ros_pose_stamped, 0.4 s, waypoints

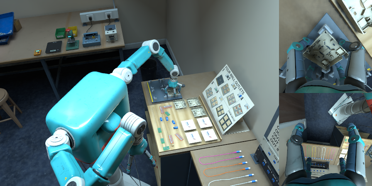R 382 -172 1314, 0 0 -100, 0 100 0, 126, tips 0 -73 123, 72 0 123, 0 72 123, -72 0 123. L 193 701 853, -1 0 -100, 60 -80 -1, 81, tips 0 47 123, 47 0 123, 0 -47 123, -47 0 123. Base. Camera 682 -598 2170, -38 62 -69, 88 47 -7
right_pose: {position: {x: 0.3819, y: -0.1721, z: 1.3141}, orientation: {x: 0.000, y: -1.000, z: 0.001, w: 0.002}}
right_gripper: {position: 0.1261}
right_thumb: {thumb_x: 0.0000, thumb_y: -0.0726, thumb_z: 0.1232}
right_index: {index_x: 0.0724, index_y: 0.0000, index_z: 0.1233}
right_middle: {middle_x: 0.0000, middle_y: 0.0724, middle_z: 0.1233}
right_ring: {ring_x: -0.0724, ring_y: 0.0000, ring_z: 0.1233}
left_pose: {position: {x: 0.1932, y: 0.7008, z: 0.8535}, orientation: {x: -0.949, y: -0.315, z: 0.007, w: 0.004}}
left_gripper: {position: 0.0805}
left_thumb: {thumb_x: 0.0000, thumb_y: 0.0473, thumb_z: 0.1230}
left_index: {index_x: 0.0470, index_y: 0.0000, index_z: 0.1230}
left_middle: {middle_x: 0.0000, middle_y: -0.0466, middle_z: 0.1229}
left_ring: {ring_x: -0.0469, ring_y: 0.0000, ring_z: 0.1229}
base: {forward: 0.0000, left: 0.0000, turn_left: 0.000}

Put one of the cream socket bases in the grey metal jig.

right_pose: {position: {x: 0.3818, y: -0.1721, z: 1.3142}, orientation: {x: 0.000, y: -1.000, z: 0.001, w: 0.001}}
left_pose: {position: {x: 0.1913, y: 0.6992, z: 0.8531}, orientation: {x: -0.949, y: -0.315, z: 0.006, w: 0.004}}
left_gripper: {position: 0.0656}
left_thumb: {thumb_x: 0.0000, thumb_y: 0.0334, thumb_z: 0.1211}
left_index: {index_x: 0.0249, index_y: 0.0000, index_z: 0.1192}
left_middle: {middle_x: 0.0000, middle_y: -0.0256, middle_z: 0.1192}
left_ring: {ring_x: -0.0249, ring_y: 0.0000, ring_z: 0.1192}
